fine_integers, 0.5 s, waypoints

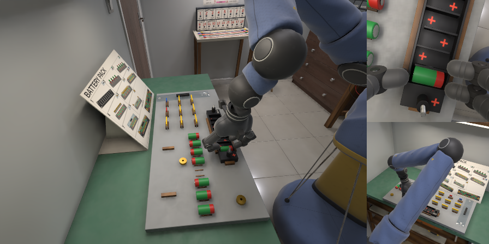R 597 -368 872, -13 -23 -97, -95 32 5, 44, tips 0 -34 158, 15 32 160, -15 32 160. Base. Camera 930 -92 1332, -40 -66 -64, -83 55 -5
59733,-36779,87232,16967,-23513,1623,4389,0,-3437,15839,1517,3159,16008,-1517,3244,15990,0,0,0

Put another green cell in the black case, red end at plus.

65950,-32569,91383,16087,-25791,90,4372,0,-3362,15832,1517,3193,16020,-1517,3256,15977,9,1,0
